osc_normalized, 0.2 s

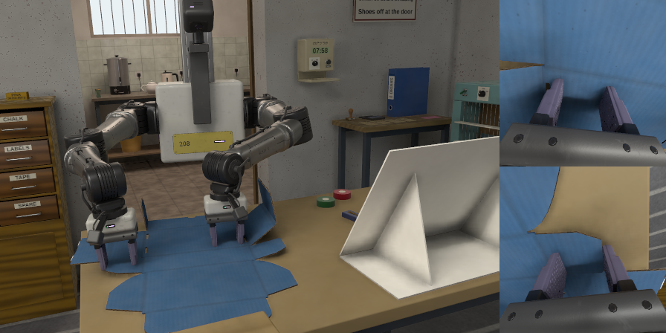R 716 -225 18, 0 6 -100, 2 -100 -6, 51. L 650 16 15, 0 0 -100, 3 -100 0, 51. Base. Camera 1623 -72 431, -96 15 -24, 16 99 -3

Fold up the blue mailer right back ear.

[0.000, 0.022, 0.082, 0.000, 0.000, 0.000, -0.07, 0.000, 0.000, 0.000, 0.000, 0.000, 0.000, -0.08, 0.000, 0.000, 0.000]
